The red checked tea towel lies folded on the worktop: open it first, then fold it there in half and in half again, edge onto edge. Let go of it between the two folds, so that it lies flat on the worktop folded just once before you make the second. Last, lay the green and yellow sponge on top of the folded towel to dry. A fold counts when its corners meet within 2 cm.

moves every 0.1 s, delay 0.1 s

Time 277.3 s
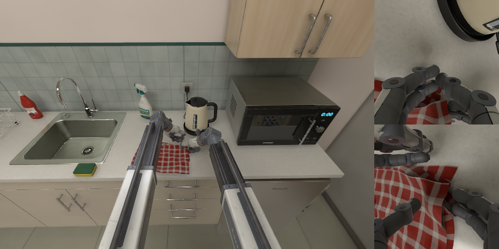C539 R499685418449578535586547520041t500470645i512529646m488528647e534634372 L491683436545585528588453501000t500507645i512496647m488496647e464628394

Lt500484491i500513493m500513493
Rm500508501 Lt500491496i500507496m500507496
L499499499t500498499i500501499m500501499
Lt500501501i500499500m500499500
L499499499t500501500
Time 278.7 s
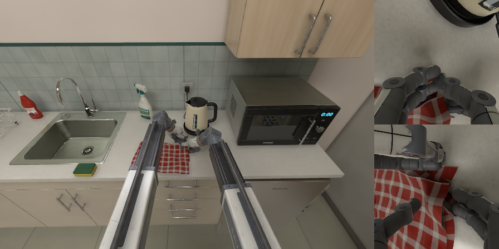C539 R499685418449578535586547520042t500470645i512529646m488529646e534634371 L496686434549586517587453489000t500506644i512497646m488497646e466630398

L503503489500502500500
L501503492t500496498i500505498m500505498
L500503496t500489494i500511495m500511495
L500502498t500482490i500516492m500516492
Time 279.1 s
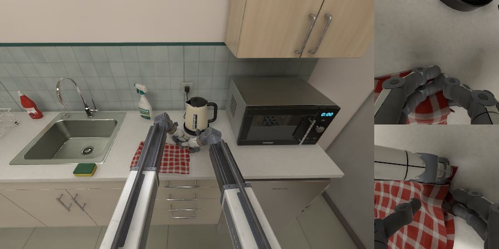C539 R499685417449578535586547520042t500470645i512529646m488529646e534634372 L498688429549586513587453486000t500505644i512497646m488497646e468632396

hold
hold
Li500513493
Rm500508502
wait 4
L500499499
L500500499
L500501499
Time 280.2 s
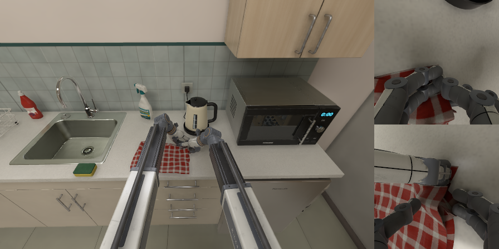C539 R499685418449578535586547520042t500470645i512529646m488529647e534634372 L498689429549586514587453486000t500503643i512500645m488500645e467632396

L500501500
hold
L500500499
L500501499
